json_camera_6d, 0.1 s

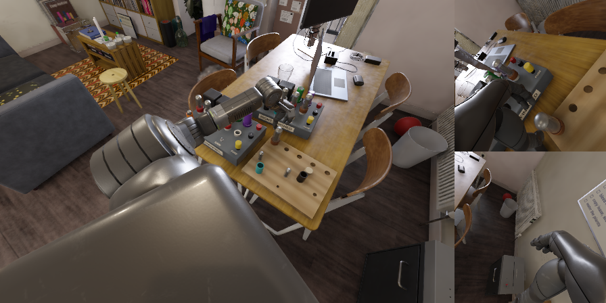R 597 39 111, 0 58 81, 85 -44 31, 96, tips 15 -12 123, 21 106 124, 4 106 125, -13 107 122, -28 104 102. L 230 -118 775, 0 58 82, -85 43 -30, 46, tips 15 -16 124, 24 -77 126, 6 -77 125, -10 -40 66, -22 -39 59. Base. Head 58 54. Camera 1451, 0 -58 -82
{"right": {"position": [0.597, 0.039, 0.111], "rotation": [-0.533, -0.688, 0.493, 0.846, -0.436, 0.306], "gripper": 0.096, "thumb": [0.015, -0.012, 0.123], "index": [0.021, 0.106, 0.124], "middle": [0.004, 0.106, 0.125], "ring": [-0.013, 0.107, 0.122], "little": [-0.028, 0.104, 0.102]}, "left": {"position": [0.230, -0.118, 0.775], "rotation": [0.527, 0.694, -0.490, -0.850, 0.432, -0.303], "gripper": 0.046, "thumb": [0.015, -0.016, 0.124], "index": [0.024, -0.077, 0.126], "middle": [0.006, -0.077, 0.125], "ring": [-0.010, -0.040, 0.066], "little": [-0.022, -0.039, 0.059]}, "base": [0.000, 0.000, 0.000], "head": [1.008, 0.950]}

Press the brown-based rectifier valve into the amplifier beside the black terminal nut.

{"right": {"position": [0.597, 0.039, 0.111], "rotation": [-0.533, -0.687, 0.494, 0.846, -0.436, 0.306], "gripper": 0.096, "thumb": [0.015, -0.012, 0.123], "index": [0.021, 0.106, 0.124], "middle": [0.004, 0.106, 0.125], "ring": [-0.013, 0.107, 0.122], "little": [-0.028, 0.104, 0.102]}, "left": {"position": [0.229, -0.118, 0.776], "rotation": [0.527, 0.694, -0.490, -0.850, 0.431, -0.304], "gripper": 0.046, "thumb": [0.015, -0.016, 0.124], "index": [0.024, -0.077, 0.126], "middle": [0.006, -0.078, 0.125], "ring": [-0.010, -0.040, 0.066], "little": [-0.021, -0.039, 0.058]}, "base": [0.000, 0.000, 0.000], "head": [1.008, 0.950]}
